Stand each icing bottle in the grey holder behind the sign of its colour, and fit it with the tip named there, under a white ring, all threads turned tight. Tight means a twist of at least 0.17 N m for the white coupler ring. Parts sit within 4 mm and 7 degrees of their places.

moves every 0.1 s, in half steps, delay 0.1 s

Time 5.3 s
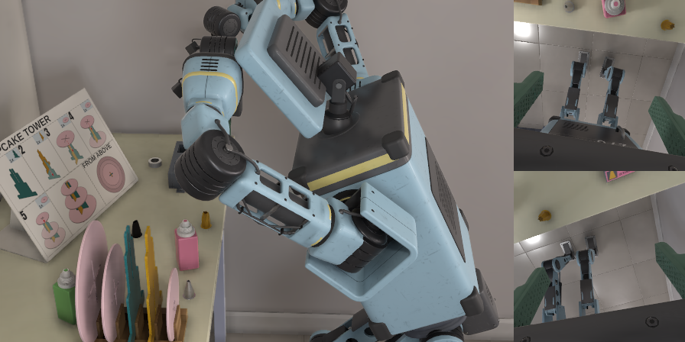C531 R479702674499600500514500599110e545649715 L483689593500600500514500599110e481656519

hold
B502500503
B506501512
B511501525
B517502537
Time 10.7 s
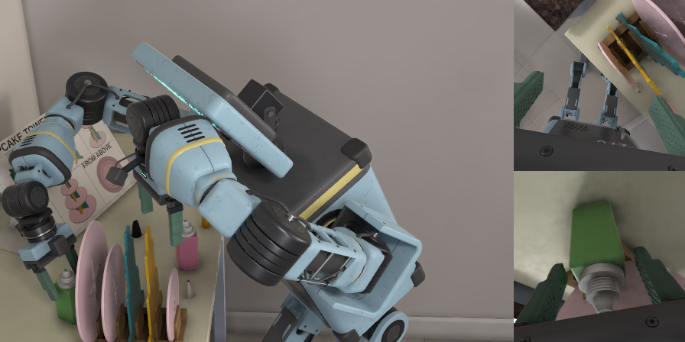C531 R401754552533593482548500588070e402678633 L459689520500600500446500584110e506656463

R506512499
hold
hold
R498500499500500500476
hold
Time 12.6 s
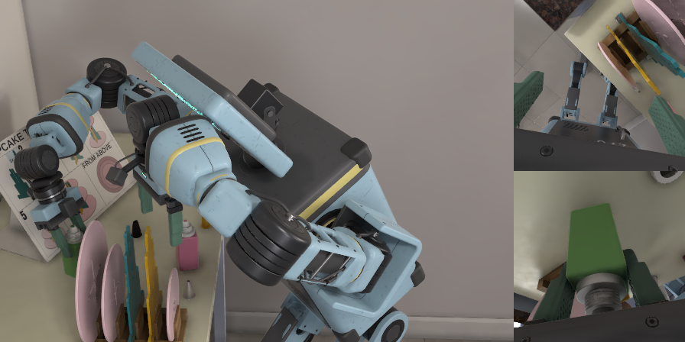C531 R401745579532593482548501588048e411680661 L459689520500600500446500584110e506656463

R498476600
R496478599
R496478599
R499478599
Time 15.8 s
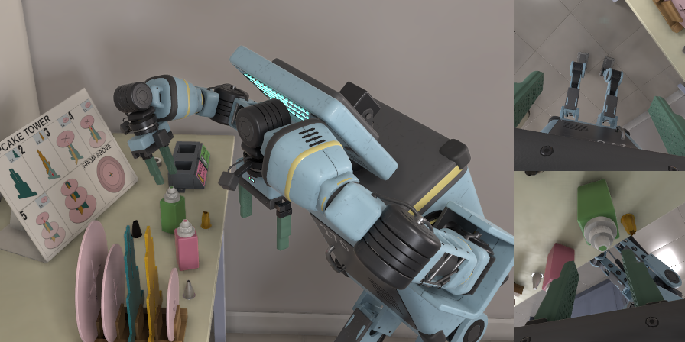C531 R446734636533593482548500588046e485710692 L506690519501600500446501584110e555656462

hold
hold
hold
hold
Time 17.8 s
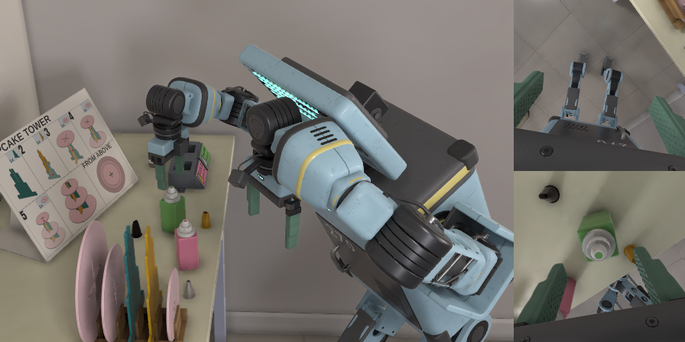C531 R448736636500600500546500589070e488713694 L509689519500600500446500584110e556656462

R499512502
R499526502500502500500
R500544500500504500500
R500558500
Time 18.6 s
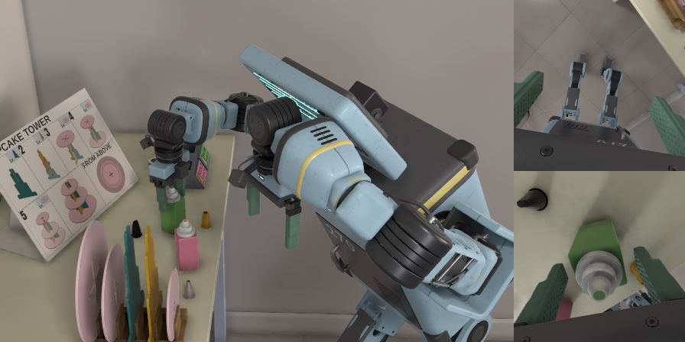C531 R448754636500600500548500588070e493717695 L509689519500600500446500584110e556656462

R501514498
R500504500
hold
R500500500500500500476
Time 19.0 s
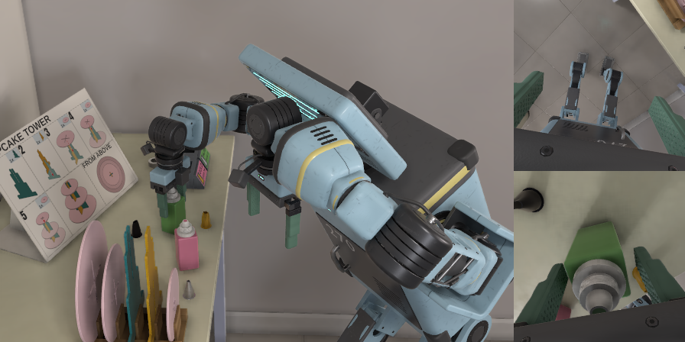C531 R448757636500600500547500588070e494718696 L509689519500600500446500584110e556656462

hold
hold
hold
hold
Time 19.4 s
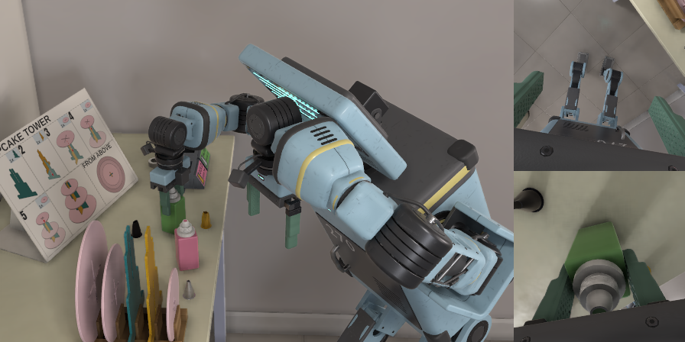C531 R448757636500600500547500588048e494718696 L509689519500600500446500584110e556656462

hold
R500488500
R500474504
R500462526500496500500e509504504
R501454553500492500500e525512509
R502458575500488500500e541510517
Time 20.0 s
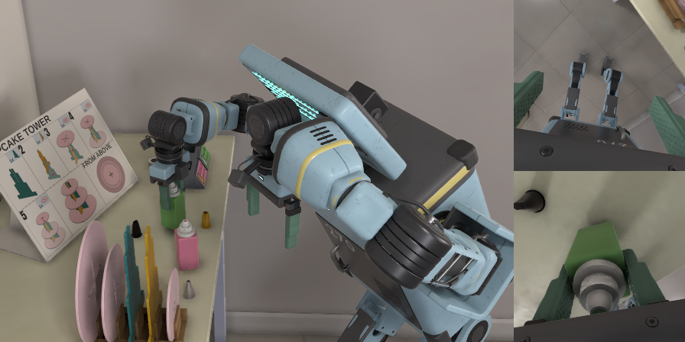C531 R448752639500600500546500589048e495719696 L509689519500600500446500584110e556656462

R502462589500486500500e549500520
R504464598500484500500e557490522
R502464596500484500500e551478521
R502468596500486500500e552472519
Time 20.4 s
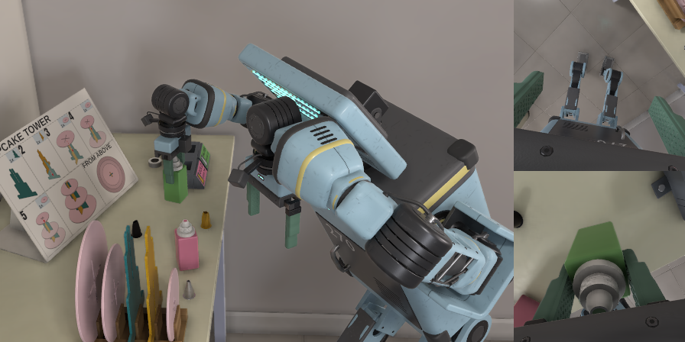C531 R448744657500600500537500593048e505719700 L509689519500600500446500584110e556656462

R502472596500486500500e547466516
R500478600502484501500e540474512
R503488602503484499500e532498506
R502496601500484500500e524504503 L500498500
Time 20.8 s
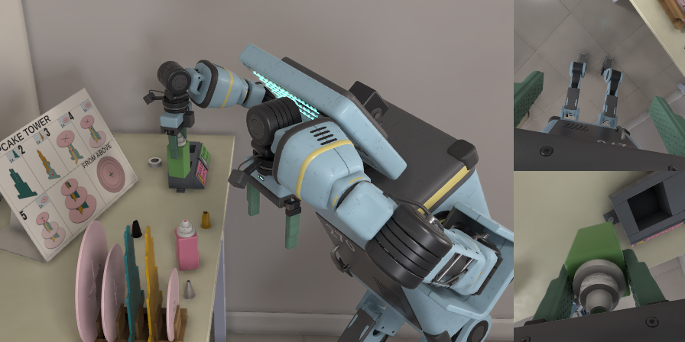C531 R449738679500600500526500597048e516713703 L509689519500600500446500584110e556657462

R502504601500486500500e524500503
R502508601502486501500e519496503
R502508601502484501500
R503508592500486500500
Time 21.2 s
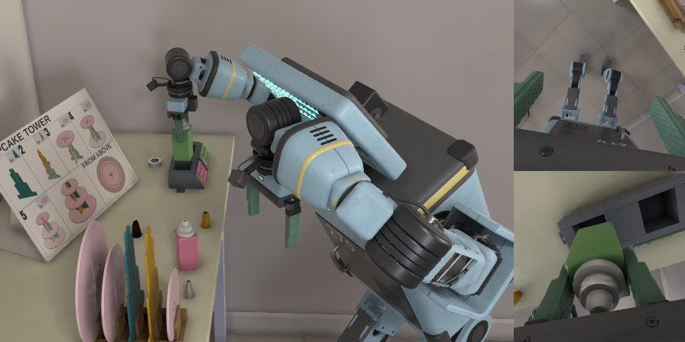C531 R449738702500600500515500599048e521713704 L509689519500600500446500584110e556656462

R501506579500488500500
R501504558502492501500
R499502535503496499500
R499500516
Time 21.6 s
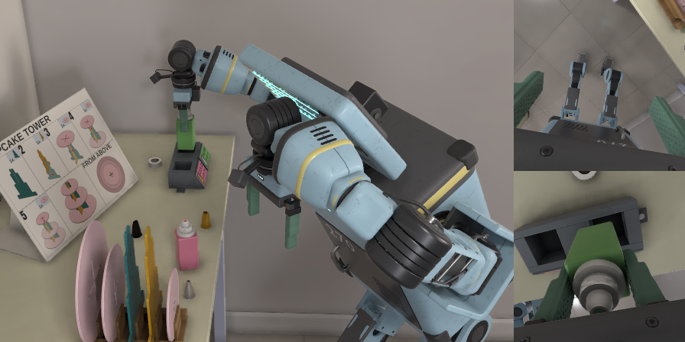C531 R450740719499600500506500600048e521712704 L509689519500600500446500584110e556656462

hold
hold
hold
R499506502
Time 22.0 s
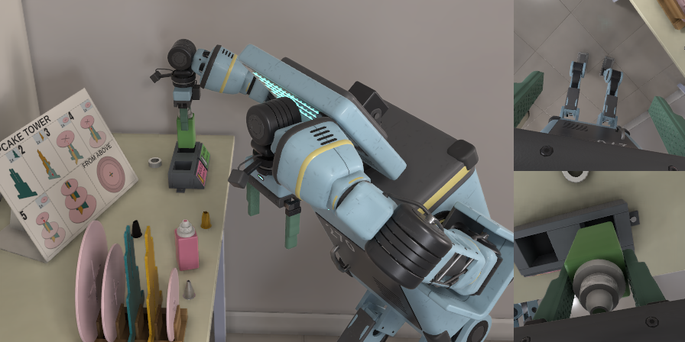C531 R450740721500600500505500600048e520712704 L509689519500600500446500584110e556656462

R498514503
R500520504
R499522502
R500526500
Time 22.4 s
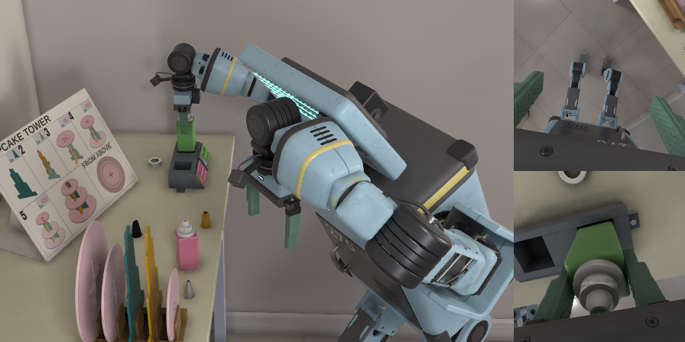C531 R449744722500600501505499600048e521713704 L509689519500600500446500584110e556656462

R501530498
R500534500
R500532500
R501524498499500502500
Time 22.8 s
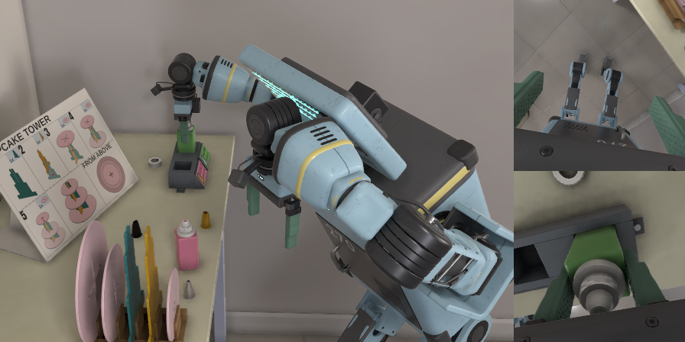C531 R449752722500600501505499600048e522715704 L509689519500600500446500584110e556656462

R501516498
Re504498500
R500500500
hold
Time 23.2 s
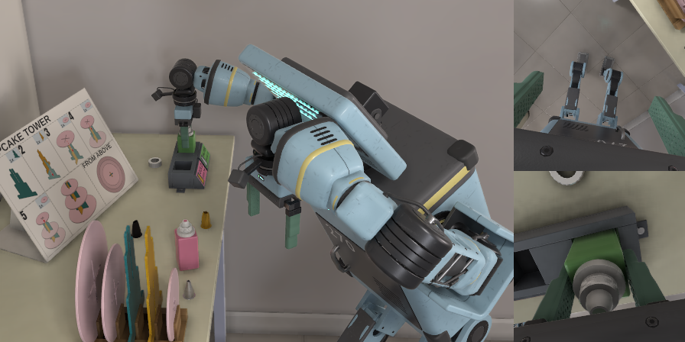C531 R449755722499600500505500600048e523716704 L509689519500600500446500584110e556656462

hold
E500496
E500485
E500468
E500447
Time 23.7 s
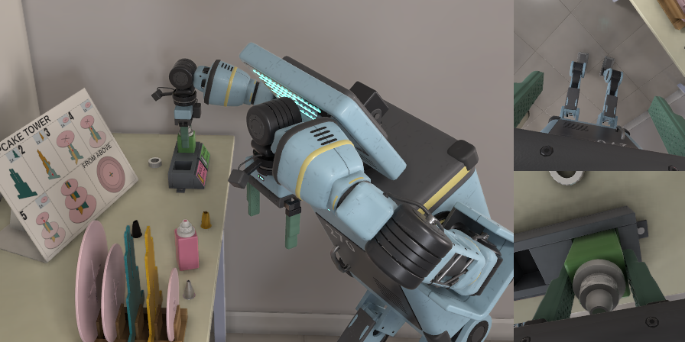C531 R449755722499600500505500600048e523716704 L509689519500600500446500584110e556656462

E500426
E500406
E500386
E500369
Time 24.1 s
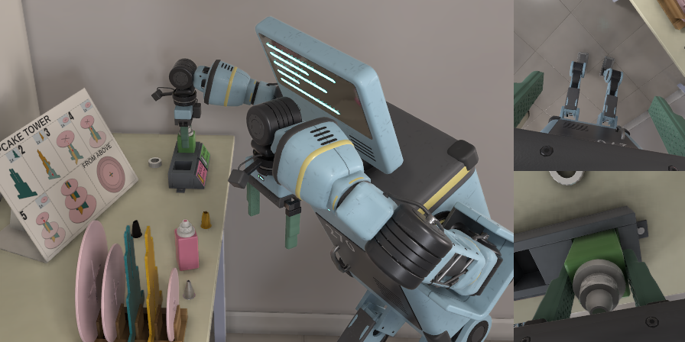C531 R449755722499600500505500600048e523716704 L509689519500600500446500584110e556656462

E500353
E497344
E439391
E381441
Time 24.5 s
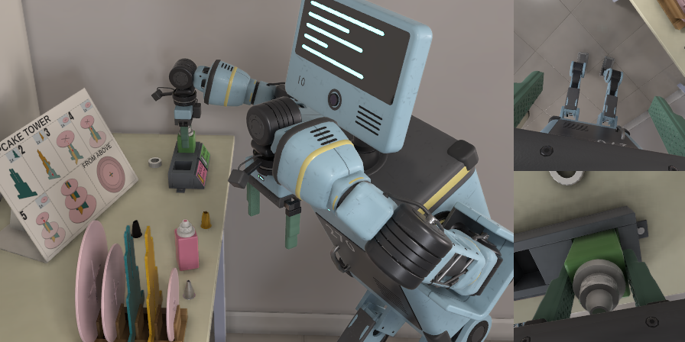C531 R449755722499600500505500600048e523716704 L509689519500600500446500584110e556656462

E337480
E320494
E316498
E318499
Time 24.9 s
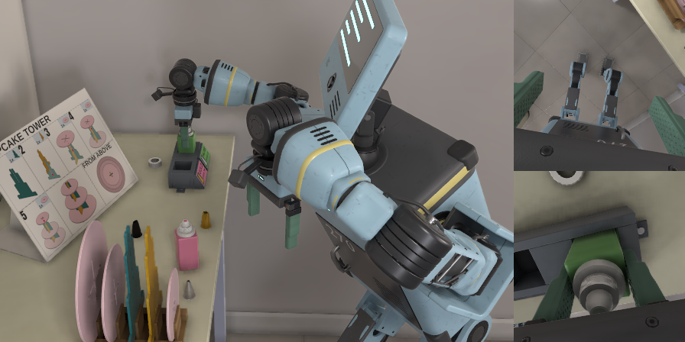C531 R449755722499600500505500600048e523716704 L509689519500600500446500584110e556656462

E344520
E402569
E453608
E485625
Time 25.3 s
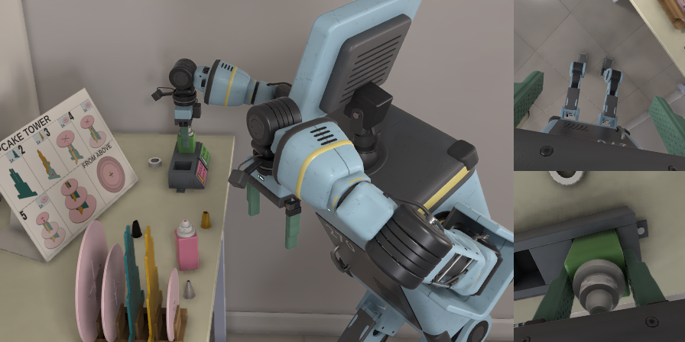C531 R449755722499600500505500600048e523716704 L509689519500600500446500584110e556656462

E496620
E499606
E499587
E500566
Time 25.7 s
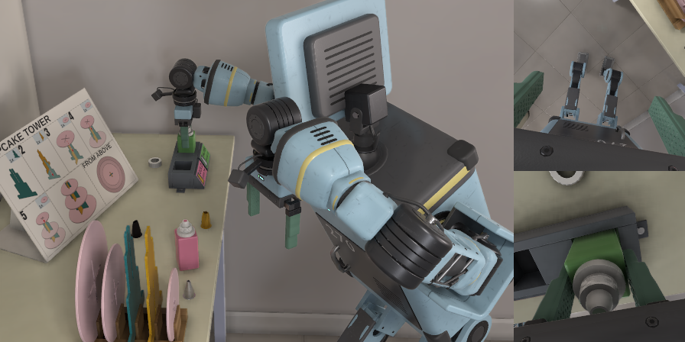C531 R449755722499600500505500600048e523716704 L509689519500600500446500584110e556656462

E500544
hold
hold
hold
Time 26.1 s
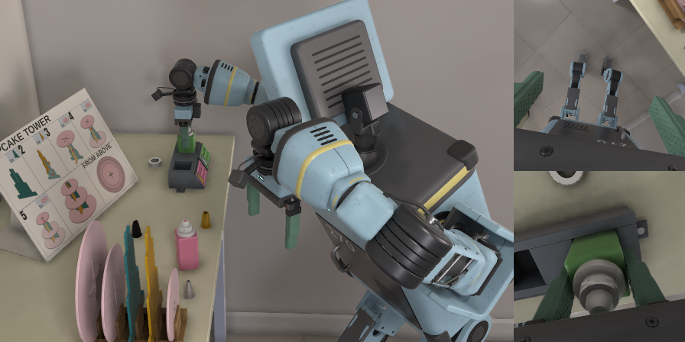C531 R449755722499600500505500600048e523716704 L509689519500600500446500584110e556656462

hold
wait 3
R500502500500500500519
hold
hold
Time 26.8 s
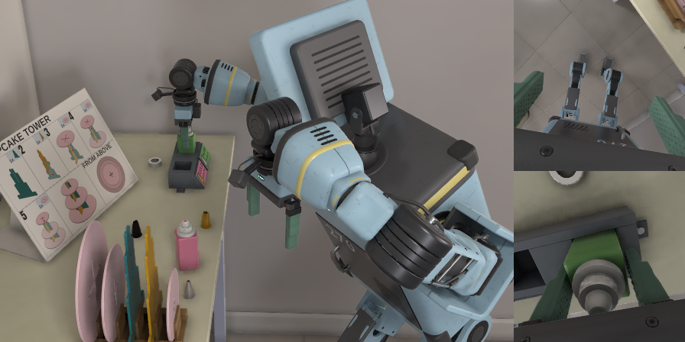C531 R449755722499600500505500600059e523716704 L509689519500600500446500584110e556656462

hold
R500494500
R500482500
R500464500500500500504
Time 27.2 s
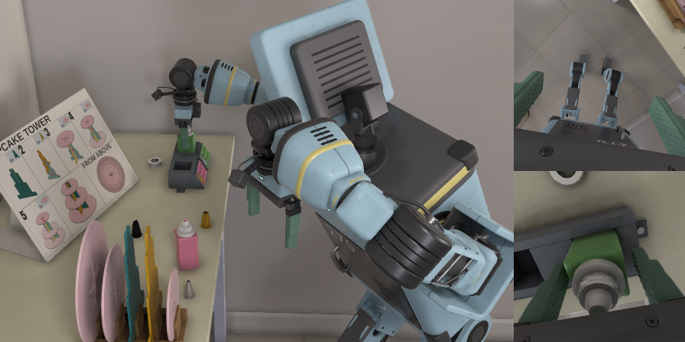C531 R449754722499600500505500600067e523716704 L509689519500600500446500584110e556656462

R500438500
R500420500
R500414500
R500422500e477468500
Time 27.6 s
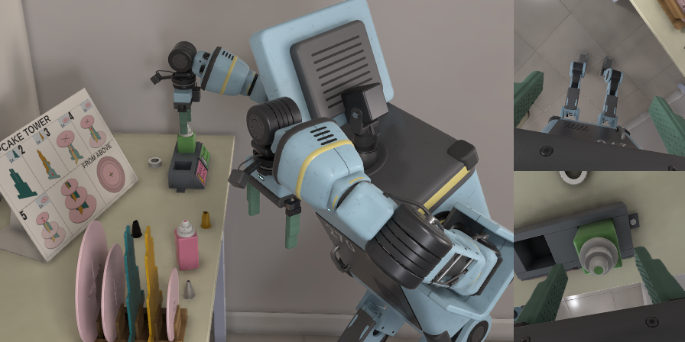C531 R449740722499600500505500600071e521713704 L509689519500600500446500584110e556656462

R500444500e489470500
R500468500e497476500
R500486500
hold
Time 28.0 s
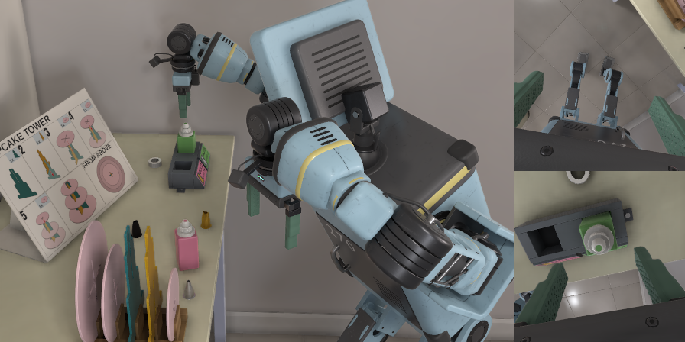C531 R449729722499600500505500600071e518707704 L509689519500600500446500584110e556656462

hold
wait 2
R494504494
R483508483499498501500
R469512468497494503500
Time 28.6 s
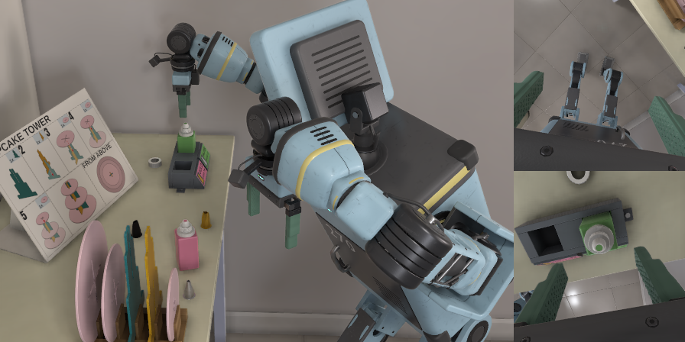C531 R449729722499600500505500600071e517707704 L509689519500600500446500584110e556656462

R458514454497490503500
R447518437496488504500
R439518420493486507500
R434518403493482507500e454512489
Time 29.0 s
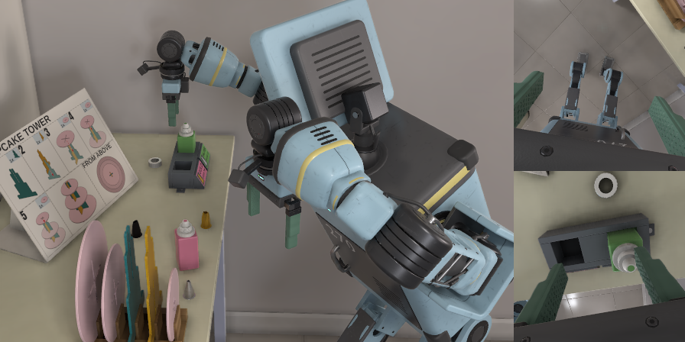C531 R440732712497600497498502600071e512708703 L509689519500600500446500584110e556656462

R431516386490480507500e445514484 Le499502499
R430510370489478508500e440510478
R435504355489476508500e437500475
R446498341490476507500e435492471
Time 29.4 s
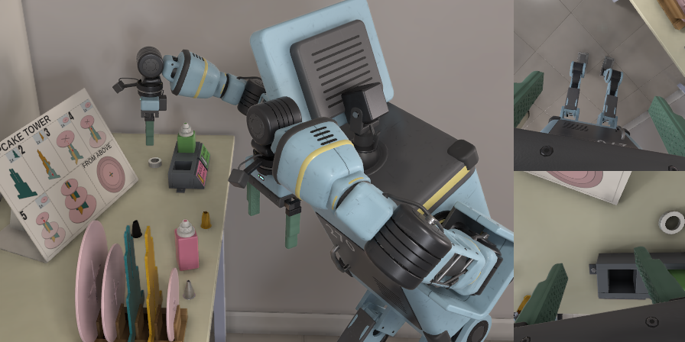C531 R425736687493599490483509598071e501710700 L509689519500600500446500584110e556657462

R459492334490476507500e438486468
R472486327490476507500e438478465
R489482327491476506500e440470464
R507480332493476504500e443464461
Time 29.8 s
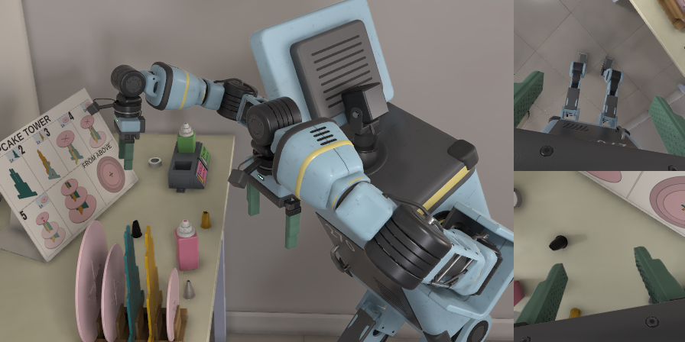C531 R416734650490598481465514593071e486707693 L509689519500600500446500584110e556657462

R524478341494478503500e450456460 Le500500500
R539482356497480500500e457448458
R555480361500482500500e463434458
R563486384501486499500e474430461
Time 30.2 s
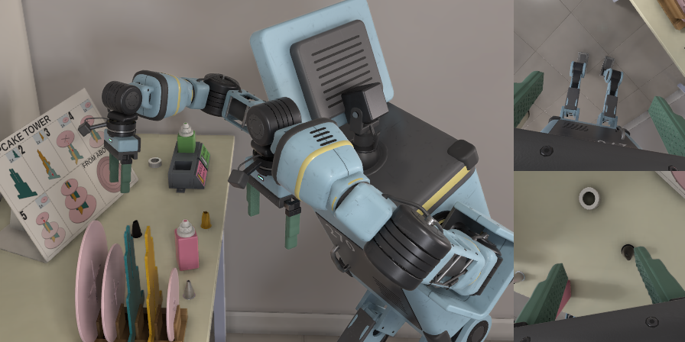C531 R420730616492597477450516585071e475698684 L509689519500600500446500584110e556657462

R567494411504490496500e484428463
R569498433507496496500e494424465
R566502453509500494500e503424469
R563506470510504493500e509426469
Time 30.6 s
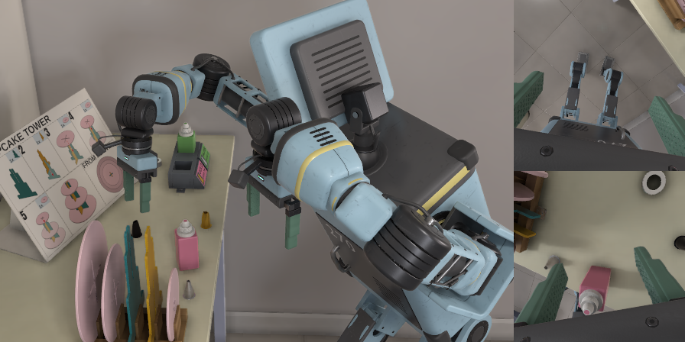C531 R434728595495598481444514582071e470681675 L509689519500600500446500584110e556657462

R558508485511510495500e517430475
R554508498510512496500e524434479
R548508506510514496500e530438482
R542508515510518496500e531442484
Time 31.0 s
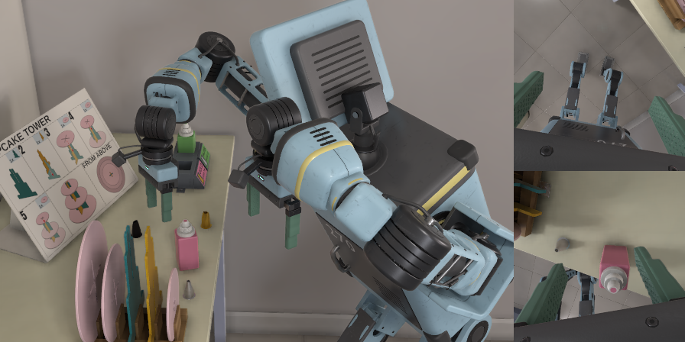C531 R447730591498599489450509586071e474665669 L509689519500600500446500584110e556657462

R535508519510518496500e531450486
R531504520509518497500e533456488
R525504520507518499500e531464492
R521504519504516499500e527470493
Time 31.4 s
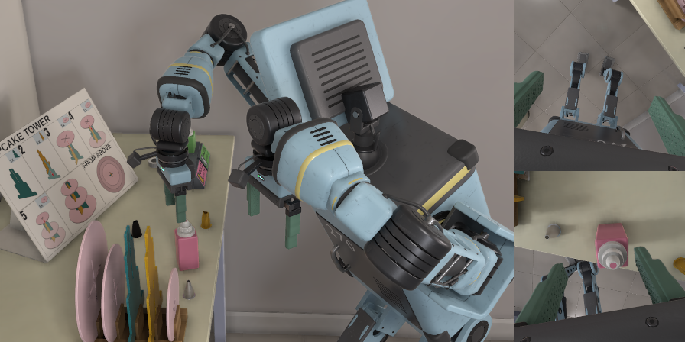C531 R456732595500600496462503593071e481654666 L509689519500600500446500584110e556657462

R517504517504512499500e523476495
R513502513504510499500e518482496
R507500507503508500500e513488496
R504500504e507494499
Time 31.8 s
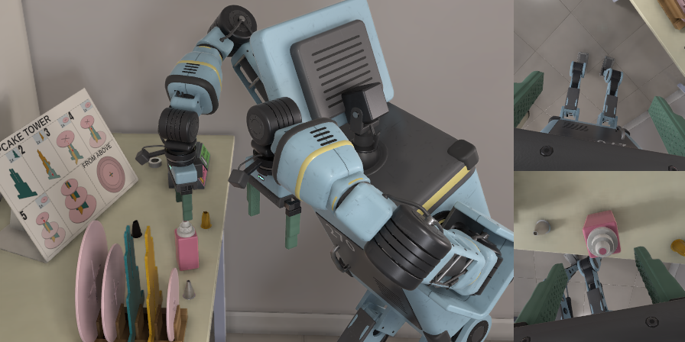C531 R459732598500600500472500596071e487648665 L509689519500600500446500584110e556657462

Re501498501
hold
hold
hold
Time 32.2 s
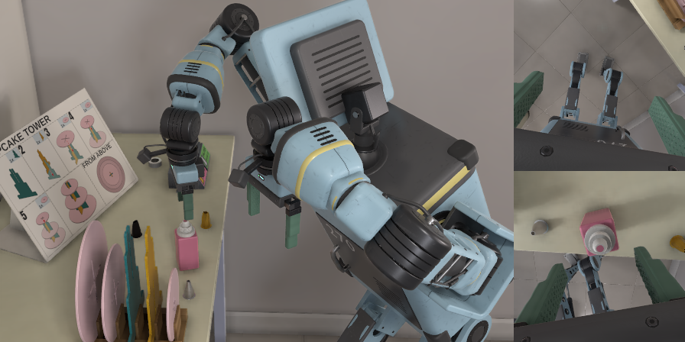C531 R460732599500600500474500596071e487647665 L509689519500600500446500584110e556657462

R499508501
R499520501e484518507
R497538500e470532509
R496554501499502499500e469526499
